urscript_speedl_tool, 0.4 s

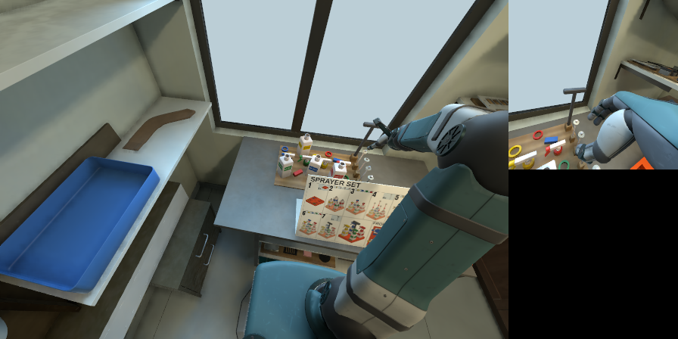R 487 534 542, -17 90 40, 87 -5 49, 47, tips 15 16 124, 24 78 125, 6 78 125. Base. Camera 855, 0 79 61, 100 0 0

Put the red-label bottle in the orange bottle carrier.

speedl(in_tool([0.001, -0.065, 0.224, 0.02, 0.29, 0.11]), a=5)
rq_move(176)
set_thumb([0.000, 0.013, -0.001])
set_index([0.000, -0.014, 0.000])
set_middle([0.000, -0.016, 0.000])
set_base([0.000, 0.000, 0.000])
